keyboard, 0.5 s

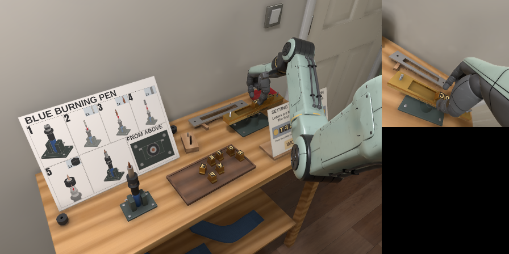R 228 578 873, -1 100 4, -42 -4 91, 16, tips 20 31 149, 20 81 150, 8 53 87, -14 48 79. Base. Camera 1532, -1 63 77, 100 2 0

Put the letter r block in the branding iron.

> a22 r34 s54 k1 e19 middle -1 0 2 ring 0 0 1
